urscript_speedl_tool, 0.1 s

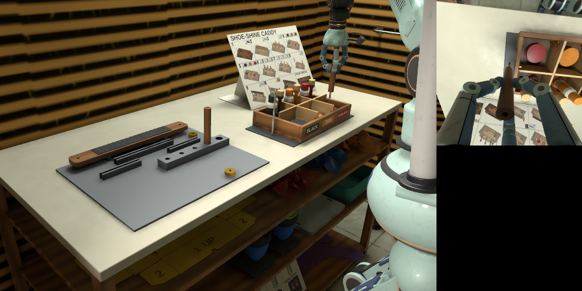R 432 363 1451, 4 100 0, -93 4 -37, 13, tips 0 -18 147, 11 6 146, -12 6 146. Base. Camera 527, 1 43 91, 100 -2 0

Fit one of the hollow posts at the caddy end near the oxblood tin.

speedl(in_tool([-0.002, 0.006, 0.137, 0.00, 0.00, 0.00]), a=5)
rq_move(255)
set_thumb([0.000, 0.000, 0.000])
set_index([0.000, 0.000, 0.000])
set_middle([0.000, 0.000, 0.000])
set_base([0.000, 0.000, 0.00])
